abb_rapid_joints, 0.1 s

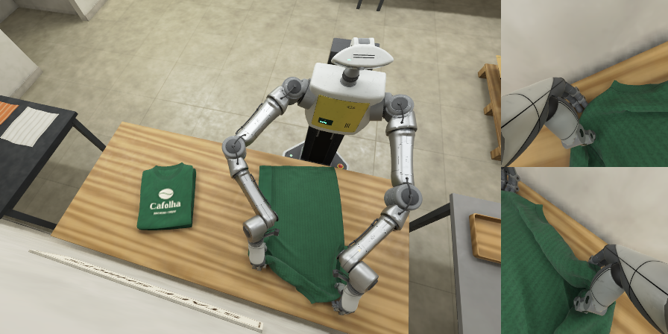R joints 72 45 -75 77 72 -55 46, 791 -181 27, -19 11 -97, 97 15 -18, 38, tips 14 21 133, 24 72 134, 7 78 134, -11 82 131. L joints 74 27 -65 49 64 -63 51, 860 150 27, -18 -17 -97, -97 -15 21, 47, tips 13 -19 134, 25 -82 135, 7 -82 135, -11 -81 131. Torso joints 637. Base. Camera 939 -128 1220, -42 -18 -89, -28 96 -6
T_ROB_R: MoveAbsJ [72.4,44.7,-75.2,77.0,71.7,-55.0,46.3], vmax, fine, tool0;
T_ROB_R: g_MoveTo 38.1;
T_ROB_R: Set_thumb [13.7,20.5,133.5];
T_ROB_R: Set_index [23.6,71.9,133.5];
T_ROB_R: Set_middle [6.7,77.6,134.1];
T_ROB_R: Set_ring [-11.4,81.7,131.2];
T_ROB_L: MoveAbsJ [74.1,26.8,-65.4,49.1,64.1,-62.9,50.8], vmax, fine, tool0;
T_ROB_L: g_MoveTo 46.8;
T_ROB_L: Set_thumb [13.4,-19.2,133.9];
T_ROB_L: Set_index [24.6,-82.3,135.1];
T_ROB_L: Set_middle [6.6,-82.0,135.2];
T_ROB_L: Set_ring [-10.9,-81.1,131.5];
Set_torso [636.5];
Set_base [0.0,0.0,0.0];

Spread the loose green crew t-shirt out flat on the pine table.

T_ROB_R: MoveAbsJ [72.7,43.6,-75.0,74.9,72.3,-54.8,45.0], vmax, fine, tool0;
T_ROB_R: g_MoveTo 0.0;
T_ROB_R: Set_thumb [15.4,46.8,127.1];
T_ROB_R: Set_index [23.1,55.4,129.9];
T_ROB_R: Set_middle [6.2,65.0,132.0];
T_ROB_R: Set_ring [-11.4,71.1,131.2];
T_ROB_L: MoveAbsJ [74.3,26.5,-65.4,48.4,64.2,-62.9,50.4], vmax, fine, tool0;
T_ROB_L: g_MoveTo 45.9;
T_ROB_L: Set_thumb [13.5,-19.8,134.4];
T_ROB_L: Set_index [24.7,-81.7,135.3];
T_ROB_L: Set_middle [6.5,-82.1,134.9];
T_ROB_L: Set_ring [-10.9,-81.5,131.4];
